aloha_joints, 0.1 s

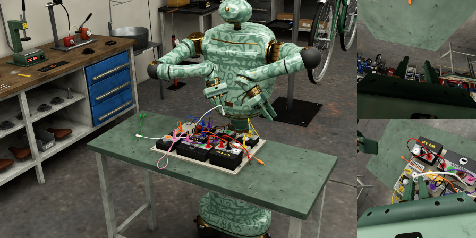R joints 80 19 -86 124 -152 85 -140, 362 76 1066, 29 51 -81, 70 -69 -18, 11. L joints 115 44 -122 127 137 -139 41, 359 321 1083, 0 66 -76, -100 1 1, 40. Torso joints 396. Base. Camera 1938 888 1877, -75 -51 -43, -54 84 -5
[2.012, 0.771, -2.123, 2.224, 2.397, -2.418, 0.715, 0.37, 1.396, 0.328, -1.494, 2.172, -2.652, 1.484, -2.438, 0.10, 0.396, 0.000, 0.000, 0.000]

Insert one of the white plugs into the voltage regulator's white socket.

[2.041, 0.782, -2.232, 2.226, 2.367, -2.473, 0.776, 0.37, 1.434, 0.224, -1.661, 2.046, -2.652, 1.342, -2.454, 0.00, 0.395, 0.000, 0.000, 0.000]
